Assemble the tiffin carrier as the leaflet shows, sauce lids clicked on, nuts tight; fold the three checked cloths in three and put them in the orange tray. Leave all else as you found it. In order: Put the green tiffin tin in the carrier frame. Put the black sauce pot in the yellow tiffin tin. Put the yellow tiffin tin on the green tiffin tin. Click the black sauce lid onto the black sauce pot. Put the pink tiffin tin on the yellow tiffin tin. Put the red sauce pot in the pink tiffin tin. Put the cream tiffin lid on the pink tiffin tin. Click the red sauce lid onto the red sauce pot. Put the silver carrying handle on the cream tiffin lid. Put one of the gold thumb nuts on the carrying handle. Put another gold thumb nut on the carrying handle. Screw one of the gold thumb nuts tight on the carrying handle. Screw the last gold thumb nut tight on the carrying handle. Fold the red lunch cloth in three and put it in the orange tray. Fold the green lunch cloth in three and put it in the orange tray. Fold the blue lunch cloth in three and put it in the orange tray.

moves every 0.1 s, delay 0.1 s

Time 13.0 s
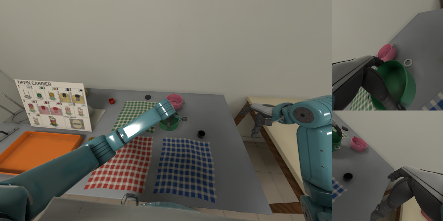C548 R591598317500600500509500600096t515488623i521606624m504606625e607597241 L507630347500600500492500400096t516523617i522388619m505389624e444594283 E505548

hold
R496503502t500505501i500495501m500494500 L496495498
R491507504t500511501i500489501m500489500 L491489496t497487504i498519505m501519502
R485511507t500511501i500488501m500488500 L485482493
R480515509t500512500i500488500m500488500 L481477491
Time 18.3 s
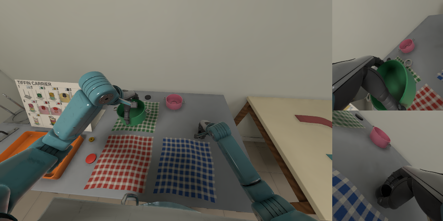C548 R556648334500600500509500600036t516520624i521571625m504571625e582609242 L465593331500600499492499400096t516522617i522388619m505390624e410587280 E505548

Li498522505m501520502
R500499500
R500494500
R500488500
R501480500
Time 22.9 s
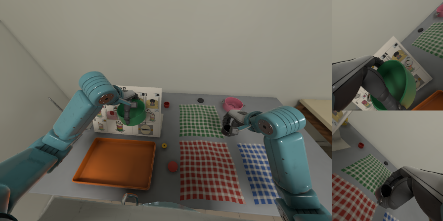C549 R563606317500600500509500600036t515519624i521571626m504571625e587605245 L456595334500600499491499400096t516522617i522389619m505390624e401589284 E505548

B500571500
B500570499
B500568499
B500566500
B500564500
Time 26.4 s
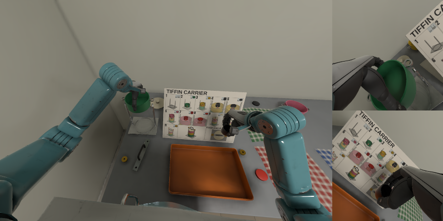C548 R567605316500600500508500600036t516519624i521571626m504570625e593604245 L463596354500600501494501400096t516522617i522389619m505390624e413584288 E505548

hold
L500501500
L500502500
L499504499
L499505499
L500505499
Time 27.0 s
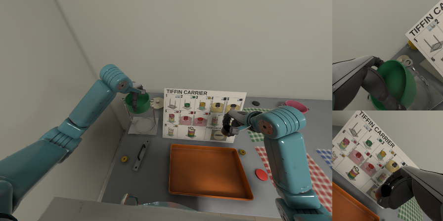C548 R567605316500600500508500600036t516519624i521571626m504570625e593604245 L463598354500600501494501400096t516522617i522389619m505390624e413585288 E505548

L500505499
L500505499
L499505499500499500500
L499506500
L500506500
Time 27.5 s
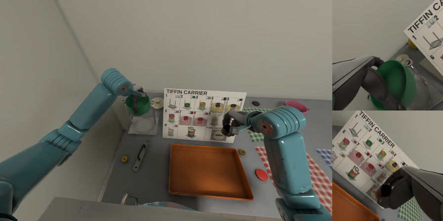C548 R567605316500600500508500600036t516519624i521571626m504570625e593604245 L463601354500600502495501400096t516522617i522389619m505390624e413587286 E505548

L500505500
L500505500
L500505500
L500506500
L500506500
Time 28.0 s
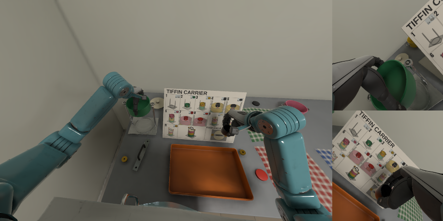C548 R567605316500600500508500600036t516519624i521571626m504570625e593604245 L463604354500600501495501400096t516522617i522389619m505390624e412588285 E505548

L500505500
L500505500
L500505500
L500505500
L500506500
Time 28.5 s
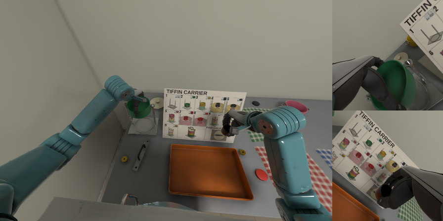C548 R567605316500600500508500600036t516519624i521571626m504570625e593604245 L463607354500600502495502400096t516522617i522389619m505390624e412589284 E505548

L500506500
L500506499
L500505500
L500505500
L500504500
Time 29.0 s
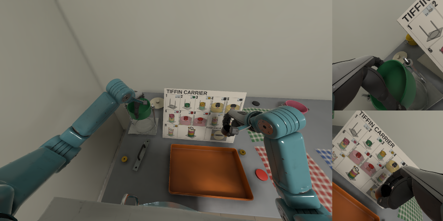C548 R567605316500600500508500600036t516519624i521571626m504570625e593604245 L463610354500600501495501400096t516522617i522389619m505390624e412590283 E505548

L500504500
hold
Rt500516497
hold
hold
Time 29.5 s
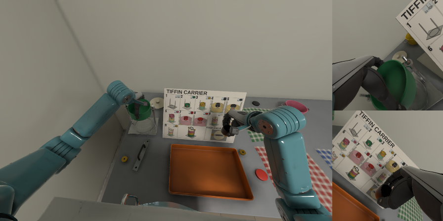C548 R567605316500600500508500600036t516519624i521571626m504570625e593604245 L463612354500600502495502400096t516522617i522389619m505390624e412590282 E505548

L500503500
L500506500
L500511499
L500514500
L500517500
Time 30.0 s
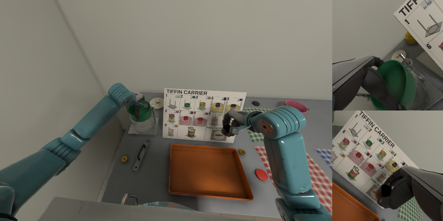C548 R567605316500600500508500600036t515519624i521571626m504570625e593604245 L463615354500600501495501400096t516522617i522389619m505390624e412591281 E505548

L500519500
L500520500
L500520500
L500521500
L500521500
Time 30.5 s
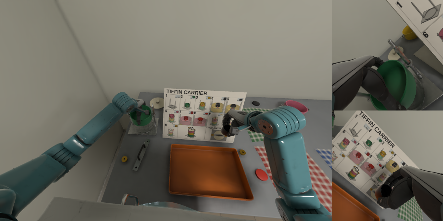C548 R567605316500600500508500600036t515519624i521571626m504570625e593604245 L463626354500600501495501400096t516522617i522389619m505390624e412594277 E505548

L500521499e499503495
L500520500
L500517500
L501516499t496486505i499522506
L501512500
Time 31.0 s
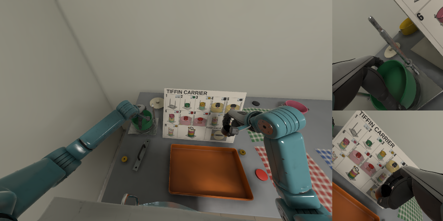C548 R567605316500600500508500600036t515519624i521571626m504570625e593604244 L463636354500600501495501400096t516522617i522389619m505390624e413596275 E505548

L500508500
L500503500
Lt497485505m500518502
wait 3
L500500500
L500501500
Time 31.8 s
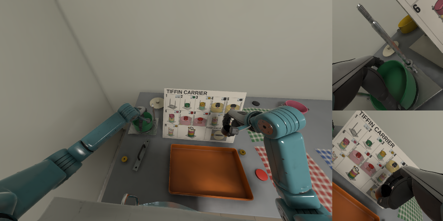C548 R567605316500600500508500600036t515519624i521571626m504570625e593604244 L463639354500600502495502400096t515524617i522389620m504390624e413597274 E505548

L500502500
L500502500
L500503500
L500503500
L500503500
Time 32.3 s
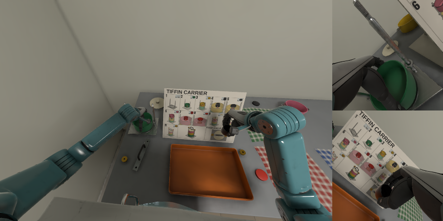C548 R567605316500600500508500600036t515519624i521571626m504570625e593604245 L463641354500600501495501400096t515524617i522389620m504390624e413598274 E505548

L500503500
L500503500
L500503500
L500503500
L499503500
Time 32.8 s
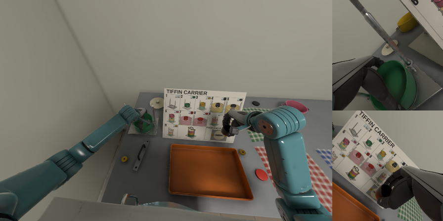C548 R567605316500600500508500600036t515519624i521571626m504570625e593604245 L463643354500600501495501400096t515524617i522389620m504390624e414598273 E505548

L499503500
L500503500
L500499500
hold
hold
hold
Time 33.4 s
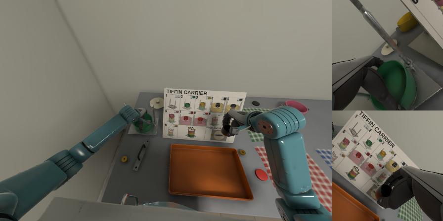C548 R567605316500600500508500600036t515519624i521571626m504570625e593604245 L463643354500600501495501400096t515524617i522389620m504390624e414598273 E505548

Lt498485505i498522505m501518502
L500500500
Lt503488505i498515505m501513502
L499500500t499497502i500504502m500504501
Lt499500500i500499500m500499500
Lt497501499i500500499m500499499
Lt498501499i500500499m500498498
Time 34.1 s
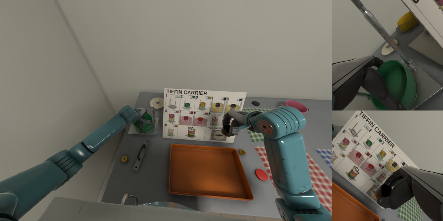C548 R567605316500600500508500600036t515519624i521571626m504570625e593604245 L463643354500600501495501400096t517526617i522386619m504389624e414598273 E505548

Lt502503498i500500499m500499498
Lt500504496i500494496m500493494
Lt499509491i499486489m500485487
Lt495509489i499485489m500484486
Lt497506490i499491493
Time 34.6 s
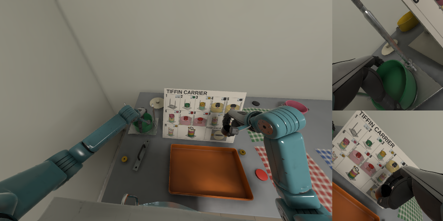C548 R567605316500600500508500600036t515519624i521571626m504570625e593604245 L463643354500600501495501400096t516534610i522376611m504377614e414598273 E505548

Lt498503493i500497498m500495496
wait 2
Lt503503496
Lt504504496
Lt505504496
hold
Lt504503497
Rt502516497 L501497500
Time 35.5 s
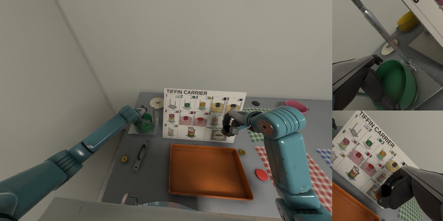C548 R567605316500600500508500600036t515519624i521571626m504570625e593604245 L463643354500600501495501400096t515537605i521370607m504369608e414598273 E505548

L501491500
L500483500t500501500
L499476500t499499501
L500472500
L501471500t499499501
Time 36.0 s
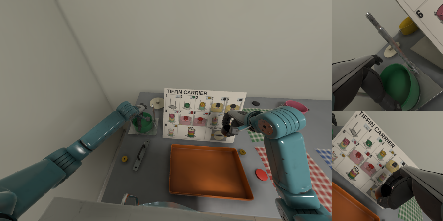C548 R567605316500600500508500600036t516519624i521571626m504570625e593604245 L463635354500600502495502400096t516537605i521370607m504369608e413597274 E505548

L501475500
L500480500
L500488500
L500495499
hold
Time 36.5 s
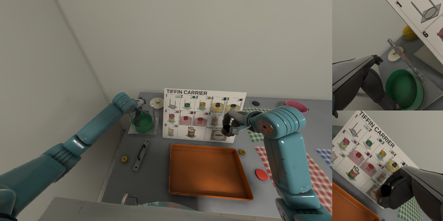C548 R567605316500600500508500600036t516519624i521571626m504570625e593604245 L463625354500600502495502400096t516536606i521370607m504369608e412594277 E505548

hold
L500499500
L500491501
Rt500517497m500495499 L500481501
L500469500
L500460500
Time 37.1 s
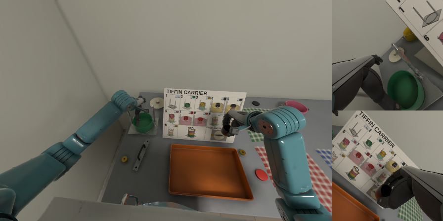C548 R567605316500600500508500600036t516519624i521571626m504570625e593604245 L463619354500600502495502400096t516536606i521370607m504369608e412592280 E505548

L500455500
L501455500e501482519
L500455500
L500455500499501500500
L501456499
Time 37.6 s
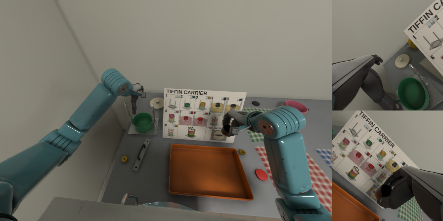C548 R567605316500600500508500600036t515519624i521571626m504571626e593604245 L463598354500600502495502400096t516536606i521370607m504369608e413585287 E505548

L501457499499501500500
L501464500
L500474500499501500500
L500487500
L500496500
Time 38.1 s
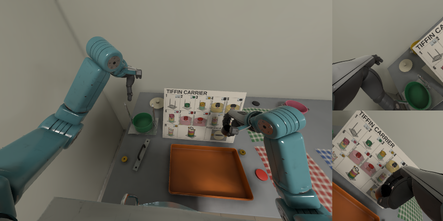C548 R567605316500600500508500600036t515519624i521571626m504571626e593604245 L463578353500600500493500400096t516536606i521370607m504369608e416576296 E505548

hold
hold
B500500498
B501500492
B501500483
B501500473
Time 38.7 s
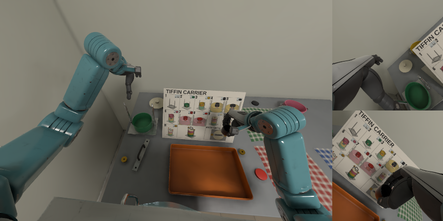C548 R568603315500600500509500600036t515519624i521571626m504571626e593602243 L464575353500600500492500400096t516536606i521370607m504369608e417574296 E505548

B502500464
B503500457
B503500450
B504500442
B504499436
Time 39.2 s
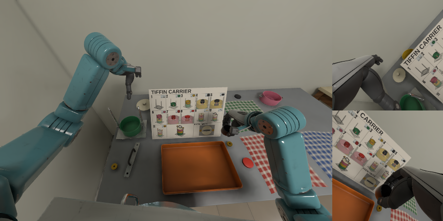C547 R570604318500600500513500599036t515519624i521571626m504571626e592603242 L468577360500600500488500401096t516536606i521370607m504369608e420575307 E505548

B504499431
B504500427
B505500424
B505500422
B505499420
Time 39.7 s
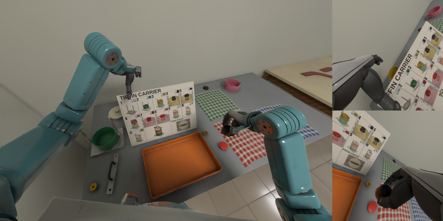C548 R571607316500600500512500599036t515519624i521571626m504571626e593606243 L468580357500600500489500401096t516536606i521370607m504369608e419578301 E505548

B505499420
B505500421
B505500423
B505500426
B504499431
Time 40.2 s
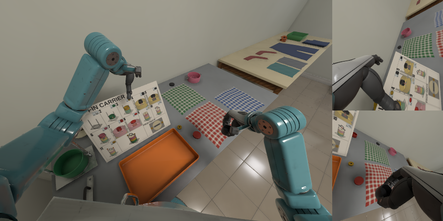C548 R571604316500600500512500599036t515519624i521571626m504571626e594603243 L469576357500600500489500401096t516536606i521370607m504369608e420574301 E505548

B504499436
B504500441
B503500447
B502500455
B502500463
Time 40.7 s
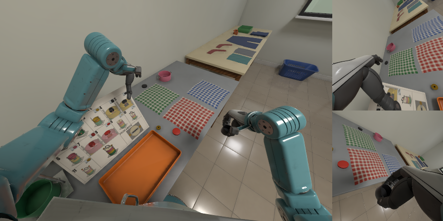C549 R571606315500600500511500599036t515519624i521571626m504571626e594605242 L468578355500600500489500401096t516536606i521370607m504369608e419576300 E505548

B502500471
B502500480
B501500489
hold
hold
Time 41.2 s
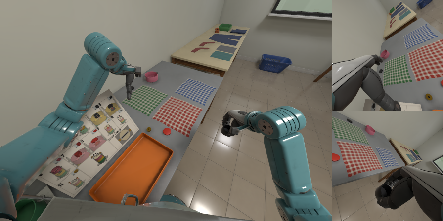C548 R569603315500600500509500600036t515519624i521571626m504571626e593602243 L465576353500600500492500400096t516536606i521370607m504369608e418574296 E505548

hold
hold
hold
E506499
E527496
E559493
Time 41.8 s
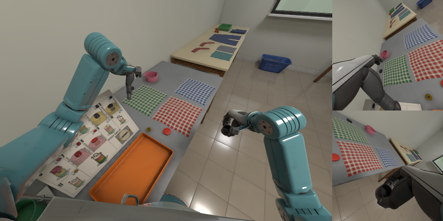C548 R569603315500600500509500600036t515519624i521571626m504571626e593602243 L465576353500600500492500400096t516536606i521370607m504369608e417574296 E506548

E593489
E618486
E629484
E624485
E603488
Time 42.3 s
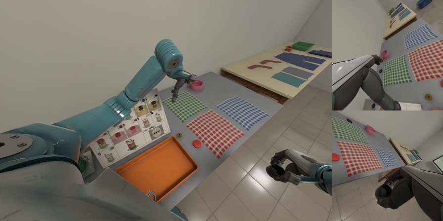C545 R592605285500600500547500588036t515519624i521571626m504571626e587604209 L511578360500600500454500411096t516536606i521370607m504369608e445576326 E537544

E569492
hold
hold
hold
hold
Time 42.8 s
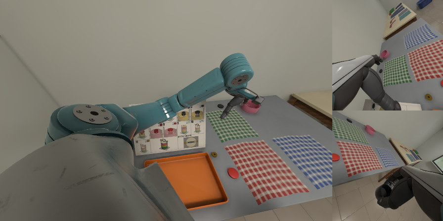C542 R607606234500600500582500557036t515519624i521571626m504571626e568605169 L568579338500600500419500442096t516536606i521370607m504369608e494577337 E555542

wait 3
L500500501
L499499504502500501500
L498497510504499502500e495489509
Rt501516497i499488497m501494498 L496495517505498503500e490480516
L493494526507497503500e485474521
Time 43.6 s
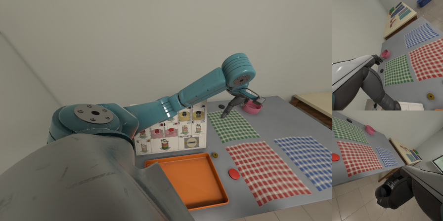C542 R607606233500600500582500557036t515519624i521571626m504571626e567605168 L569578339498600503418500442096t516536606i521370607m504369608e495575339 E555542

L488493535508496504500e480469523
L482492545509493506500e474463524
L473490554508490506500e468459523
L462490561507486505500e461458520
L451489567505483504500e454459516
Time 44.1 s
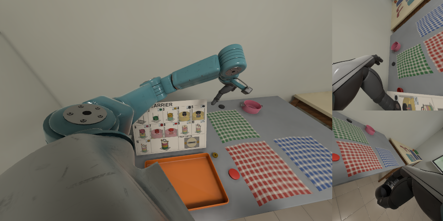C542 R607606233500600500582500557036t516519624i521571626m505570625e567605168 L561574360489598516425502434096t516536606i521370607m504369608e483558350 E555542

L439489570502480503500e449460511
L428492569499477501500e446466505
L420495563497475498500e444474499
L415500555495474496500e442482493
L414506545494475494500e445489490
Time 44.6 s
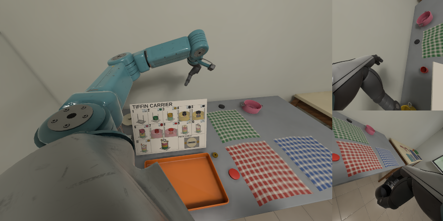C542 R605605231500600500582500557036t516519624i521571626m505570625e566605166 L520569396479597510460501408096t516536606i521370607m504369608e447537351 E555542

L419511534493477492500e450496487
Re500499499 L427516524493479491500e456502485
L438518516493481491500
L451518509493484492500
L464515505495488494500
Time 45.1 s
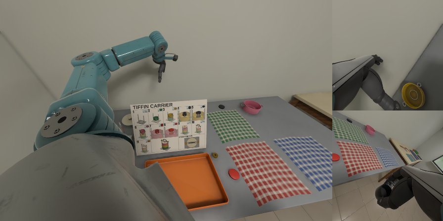C542 R607607233500600500582500557036t516519624i521571626m505570625e567605168 L485578412495599491497490401096t516536606i521370607m504369608e429539347 E555542

L477511502497493496500
L489506500
hold
L501500500500500500500
hold
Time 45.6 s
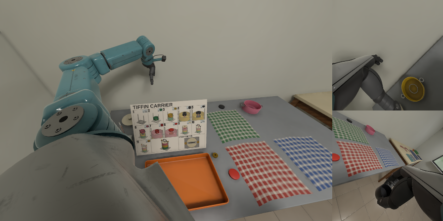C542 R607607233500600500582500557036t516519624i521571626m505570625e567605168 L477582413501599486505486401096t516536606i521370607m504369608e425539345 E555542

hold
L500505500
L500510500501499500500
L499517500
L499523499502499500500
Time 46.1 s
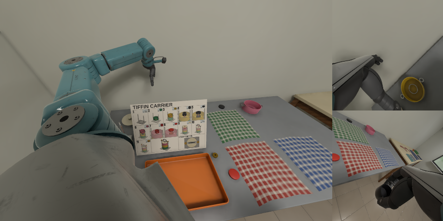C542 R607607233500600500582500557036t516519624i521571626m505570625e567605168 L477584413501599487506487401096t516536606i521370607m504369608e424540345 E555542

L499529499502499500500
L499532499502499501500
L499533500502499501500
L500533499502499500500
L500533499502499500500
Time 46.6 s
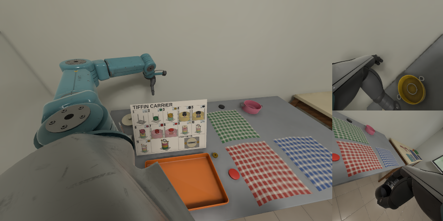C542 R607607233500600500582500557036t516519624i521571626m505570625e567605168 L477600413500600490508490401096t516536606i521370607m504369608e423541345 E555542

L499534499
L499534500501500500500
L499533500
L500533500
L500533500
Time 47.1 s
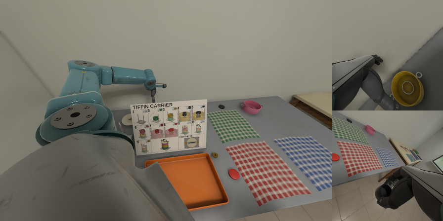C542 R607607233500600500582500557036t516519624i521571626m505570625e567605168 L476618413500600492508492401096t516536606i521370607m504369608e426543346 E555542

L500530500
L500526500
L500519500
L499513500
L500507500
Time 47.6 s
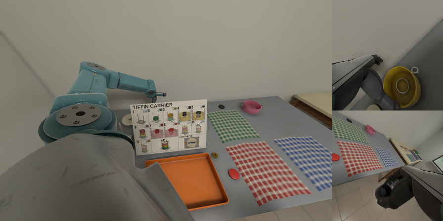C542 R607607233500600500582500557036t516519624i521571626m505570625e567605168 L476632413500600492508492401096t516536606i521370607m504369608e431546348 E555542

hold
hold
hold
L500502500
L500505500
L500510500
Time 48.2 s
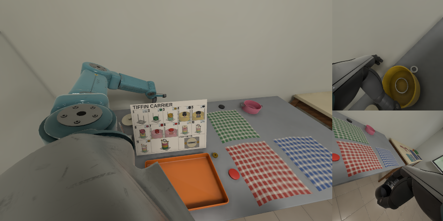C542 R607607233500600500582500557036t516519624i521571626m505570625e567605168 L476634413500600492508492401096t516536606i521370607m504369608e432546349 E555542

L500513500
L500514500
L500513500
L500513500e508502503
L500513500e510502504
